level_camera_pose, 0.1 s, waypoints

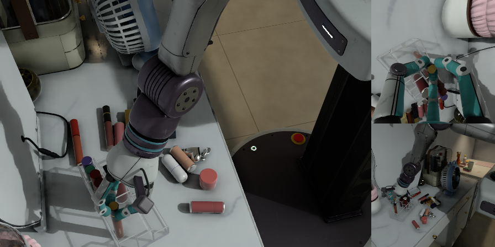R -116 617 300, -41 84 -34, -88 -26 40, 11, tips 0 -13 123, 8 4 121, -12 7 122. Camera 723, 0 80 60, 100 1 0
R471654325459584466412474540011t500500500i500500500m500500500

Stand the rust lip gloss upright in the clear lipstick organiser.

R471654325459584466412474540019t500495500i504503500m497502500
